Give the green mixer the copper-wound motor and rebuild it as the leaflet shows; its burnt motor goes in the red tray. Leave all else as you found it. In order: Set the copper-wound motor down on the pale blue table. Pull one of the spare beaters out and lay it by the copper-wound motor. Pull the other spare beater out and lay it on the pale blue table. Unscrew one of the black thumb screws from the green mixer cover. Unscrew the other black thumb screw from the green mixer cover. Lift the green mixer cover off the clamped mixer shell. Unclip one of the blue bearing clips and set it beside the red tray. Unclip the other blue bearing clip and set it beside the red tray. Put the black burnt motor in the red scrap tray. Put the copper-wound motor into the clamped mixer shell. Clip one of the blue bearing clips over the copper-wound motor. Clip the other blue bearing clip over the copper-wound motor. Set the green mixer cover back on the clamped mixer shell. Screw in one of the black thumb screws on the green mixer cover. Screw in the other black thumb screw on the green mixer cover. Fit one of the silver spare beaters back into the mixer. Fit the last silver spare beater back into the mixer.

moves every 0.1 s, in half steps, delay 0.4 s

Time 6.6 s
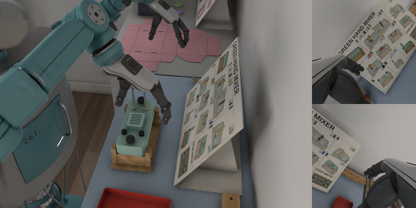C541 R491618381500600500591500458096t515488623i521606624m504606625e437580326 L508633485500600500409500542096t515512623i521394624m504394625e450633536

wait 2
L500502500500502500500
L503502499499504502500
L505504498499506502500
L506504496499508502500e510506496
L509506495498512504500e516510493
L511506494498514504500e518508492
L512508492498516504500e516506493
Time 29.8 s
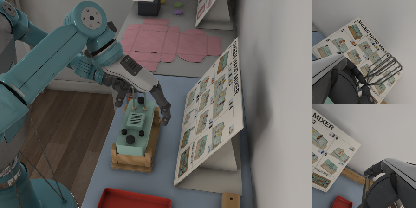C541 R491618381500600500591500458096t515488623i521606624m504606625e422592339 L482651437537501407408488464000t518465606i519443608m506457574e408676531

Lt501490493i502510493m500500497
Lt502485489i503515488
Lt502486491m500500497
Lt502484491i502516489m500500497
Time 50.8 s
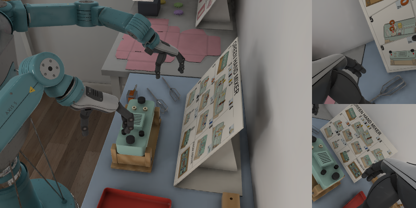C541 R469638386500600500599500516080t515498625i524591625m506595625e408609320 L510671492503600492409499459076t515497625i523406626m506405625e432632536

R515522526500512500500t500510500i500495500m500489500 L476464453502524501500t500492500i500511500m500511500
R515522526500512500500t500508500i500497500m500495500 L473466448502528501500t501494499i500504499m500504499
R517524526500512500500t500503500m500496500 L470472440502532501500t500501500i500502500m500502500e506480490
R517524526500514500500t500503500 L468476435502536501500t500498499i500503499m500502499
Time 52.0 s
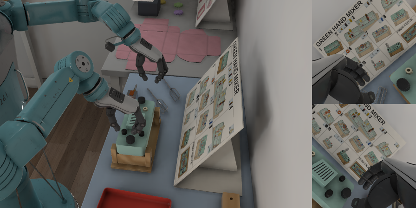C541 R478652401499600501599501489031t515524624i524569625m507570625e425612335 L493655460500600497402501519021t516469623i523433624m506433624e436625530

R501522503 L488526476502512501500
R501520503 L493532484500508500500
R500520500 L496532494
R500518500 L498528499e498508504
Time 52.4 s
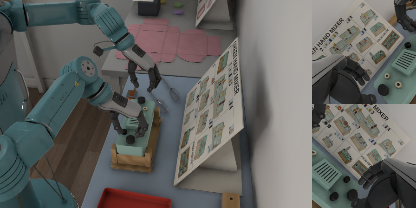C541 R480658403499600501599501486032t515523624i524570625m507570625e427614338 L488655450501600500407501537031t515476624i523430626m506430625e437625525

R500516500 L500524500
R500514500 L500518500
L500510500
L500504500
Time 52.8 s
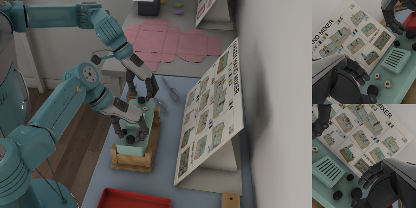C541 R480662403500600501599500486032t515523624i524570625m507570625e428616338 L486661447500600500409500542032t515477624i523430626m506430625e437628524

hold
R500500500
R503500499 L503500499
R515502489 L512500486
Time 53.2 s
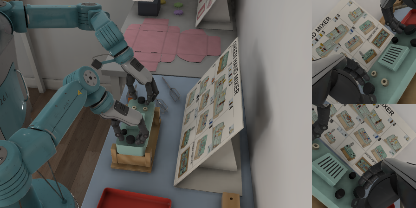C541 R480665403500600501599500486032t515523625i524570625m507570625e428618338 L486664447500600500409500542032t515477624i523430626m506430625e437630524

R528504479 L522502472502500501500
R530504480 L524502473
R528502485 L523502479t501494500
R528502494t500508499 L528502490t501490499
R528502505t501510499 L530502501t499488499
R523500518t504511499 L527502513t496487498
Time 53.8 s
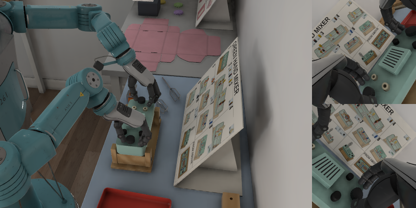C541 R482665401499600501599501486035t515520625i524570625m507570625e427618337 L489665444500600500409500541037t514482625i523430626m506430625e438629521

R515500528t507511499 L521502523t494490498
R502500531t510508499 L511502531t493496499
R490502530500502500500t511502500 L501502530t493501500
R480502522t508495501e506492511 L487500523t496504501
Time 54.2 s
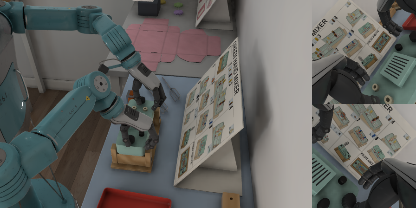C541 R487665399499600501599501486038t510518625i524570625m507570625e428619338 L493665440500600501409499542035t520480625i523430626m506430625e439629516

R474502511t505492502 L479500515t498506501
R475500498t501491502 L477500504t500507501
R477502488t498490502 L476500495t502508501
R484500481t495492501 L481498484t503506501
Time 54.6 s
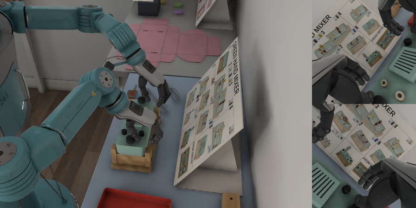C541 R489665404500600501599500486022t516534622i524570625m507570625e431619342 L496665446500600501409500541023t514468623i523430626m506430625e438629519

R493500475t493493501 L486498477t505505501
R502500473t491495501 L495500470t507502501
R513500473t490500500 L506500470t509498501
R523500481t491504499 L518500477t509493500
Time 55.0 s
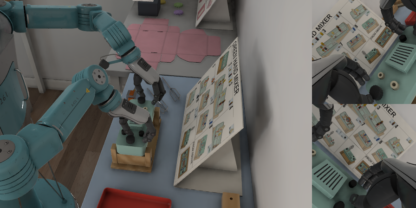C541 R484665405500600501599500485029t523527624i524570625m507570625e430618341 L491665448500600501409500541029t510474623i523430626m506430625e437630522

R529500492t494508499 L525500486t507489499
R526500506t498510499 L528498500t503487499
R521500517t501509499 L528498511t499488499
R511498526t505508499 L520498521t496493499
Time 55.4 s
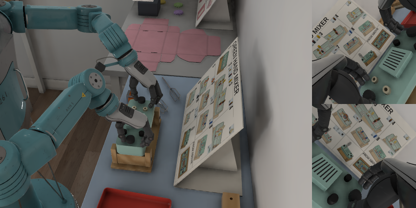C541 R484665401500600501599501485041t517515625i524570625m507570625e427618337 L489665443500600501409499542042t513487625i523430626m506430625e438630519

R503500529t508507500 L513500527t494497499
R492500529t511503501 L501502529t492501500
R481502525t512497502 L489502526t491504501
R472502515t510492502 L479502520t492508502e494500526
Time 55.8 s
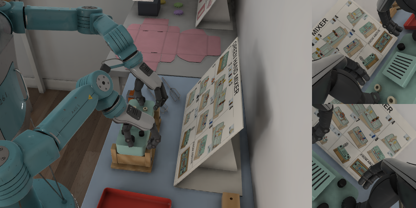C541 R488665400499600500599501485035t506521624i524570625m507570625e429618339 L494665441500600500409500542030t523475624i523430626m506430625e439629516

R471504503t506488502 L473502508t495511502e496498520
R474504489t501486502 L474502496t498513502e499500508
R480502479t497487502 L479500483t501511501e501500498
R493500474t495492501 L488500476t504506501
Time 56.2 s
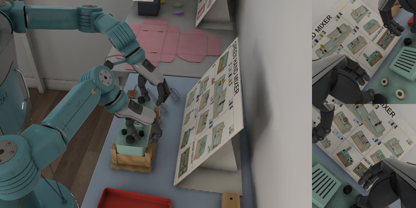C541 R488664405500600501599500485020t514535622i524570625m507570625e431618342 L495664446500600500409500541021t517466622i523430626m506430625e438629520

R504500474t492496501 L496500473t506502501
R513500477t492501500e490494487 L506500474t508498500
R522500483t493505499e497492497 L515500478t508493500
R526500493t494509499 L523500486t507489499
